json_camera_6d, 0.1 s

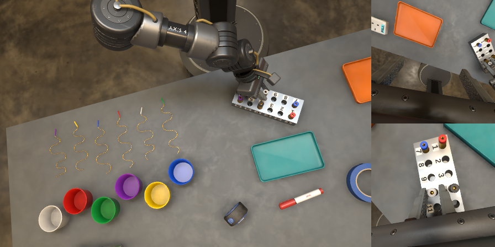R 246 -97 817, 57 36 74, -36 92 -17, 23. L 493 -225 583, 13 23 96, -93 37 4, 110. Camera 865, -13 -23 -96
{"right": {"position": [0.246, -0.097, 0.817], "rotation": [0.736, 0.171, -0.655, -0.362, 0.917, -0.167], "gripper": 0.023}, "left": {"position": [0.493, -0.225, 0.583], "rotation": [0.347, 0.901, -0.261, -0.928, 0.369, 0.041], "gripper": 0.110}}

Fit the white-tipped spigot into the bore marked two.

{"right": {"position": [0.248, -0.094, 0.829], "rotation": [0.735, 0.169, -0.656, -0.362, 0.917, -0.169], "gripper": 0.023}, "left": {"position": [0.493, -0.225, 0.583], "rotation": [0.347, 0.901, -0.261, -0.928, 0.369, 0.041], "gripper": 0.110}}
